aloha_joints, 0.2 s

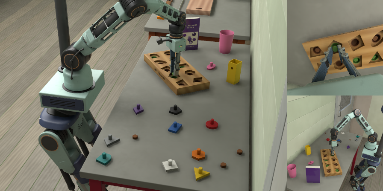R joints 3 42 57 101 -40 60 30, 425 301 977, 0 0 -100, -62 79 0, 21. Torso joints 378. Base. Camera 677 -1547 1949, -19 84 -52, 98 22 1
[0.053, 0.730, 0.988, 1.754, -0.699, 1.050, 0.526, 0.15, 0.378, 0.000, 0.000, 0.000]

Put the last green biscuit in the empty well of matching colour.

[0.047, 0.738, 0.977, 1.761, -0.708, 1.034, 0.532, 0.14, 0.378, 0.000, 0.000, 0.000]
